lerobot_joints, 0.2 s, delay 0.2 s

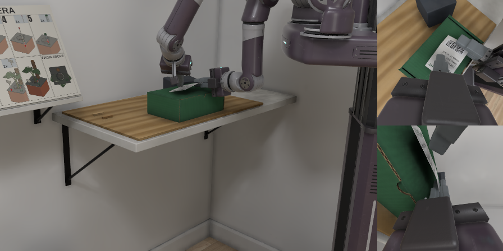R joints -44 45 79 58 80 -80 -87, 417 -144 110, 80 -58 -18, 14 -11 98, 4. L joints -15 50 36 65 -108 -46 39, 476 -84 123, -6 -70 -71, -100 9 -1, 0. Torso joints 856. Base. Camera 278 1430 434, 10 -95 -29, -99 -12 3
{"right_j1.pos": -44.3, "right_j2.pos": 45.4, "right_j3.pos": 78.9, "right_j4.pos": 58.2, "right_j5.pos": 79.7, "right_j6.pos": -80.3, "right_j7.pos": -86.9, "right_grip.pos": 5, "left_j1.pos": -15.4, "left_j2.pos": 50.4, "left_j3.pos": 36.3, "left_j4.pos": 64.9, "left_j5.pos": -107.9, "left_j6.pos": -46.3, "left_j7.pos": 39.2, "left_grip.pos": 0, "t1.pos": 855.9, "forward.pos": 0.0, "left.pos": 0.0, "turn_left.pos": 0.0}

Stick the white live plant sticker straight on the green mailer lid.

{"right_j1.pos": -44.3, "right_j2.pos": 45.4, "right_j3.pos": 78.9, "right_j4.pos": 58.2, "right_j5.pos": 79.7, "right_j6.pos": -80.3, "right_j7.pos": -86.9, "right_grip.pos": 0, "left_j1.pos": -14.9, "left_j2.pos": 54.0, "left_j3.pos": 36.4, "left_j4.pos": 62.5, "left_j5.pos": -106.8, "left_j6.pos": -46.0, "left_j7.pos": 37.6, "left_grip.pos": 0, "t1.pos": 855.9, "forward.pos": 0.0, "left.pos": 0.0, "turn_left.pos": 0.0}
